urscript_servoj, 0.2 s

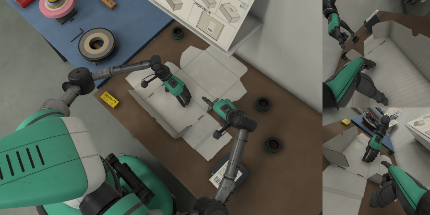R joints 69 37 -50 74 92 -74 -52, 597 -142 96, 4 7 -100, 24 97 8, 56, tips 17 21 107, 26 141 100, 6 44 74, -10 40 66, -21 39 60. L joints 68 33 -64 75 94 -67 -58, 556 79 16, 2 -2 -100, -5 100 -2, 96, tips 15 12 123, 21 -106 124, 4 -106 125, -13 -107 122, -28 -104 102. Torso joints 221. Base. Camera 235 -327 1183, 19 33 -92, 71 -70 -11
servoj([1.1966, 0.6383, -0.8718, 1.2846, 1.6106, -1.2928, -0.9108]) # right
rq_move(106) # right
set_thumb([0.017, 0.021, 0.107]) # right
set_index([0.026, 0.141, 0.100]) # right
set_middle([0.006, 0.044, 0.074]) # right
set_ring([-0.010, 0.040, 0.066]) # right
set_little([-0.021, 0.039, 0.060]) # right
servoj([1.1888, 0.5776, -1.1175, 1.3090, 1.6487, -1.1748, -1.0066]) # left
rq_move(0) # left
set_thumb([0.015, 0.012, 0.123]) # left
set_index([0.021, -0.106, 0.124]) # left
set_middle([0.004, -0.106, 0.125]) # left
set_ring([-0.013, -0.107, 0.122]) # left
set_little([-0.028, -0.104, 0.102]) # left
set_torso([0.221])
set_base([0.000, 0.000, 0.0000])

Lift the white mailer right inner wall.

servoj([1.1160, 0.7376, -0.8251, 1.3111, 1.6867, -1.3158, -1.0317]) # right
set_thumb([0.016, 0.021, 0.107]) # right
set_middle([0.007, 0.044, 0.074]) # right
set_little([-0.021, 0.039, 0.059]) # right
servoj([1.1953, 0.5590, -1.1436, 1.2843, 1.6196, -1.1839, -0.9916]) # left
set_thumb([0.015, 0.012, 0.124]) # left
set_middle([0.002, -0.103, 0.127]) # left
set_base([0.000, 0.000, 0.0003])
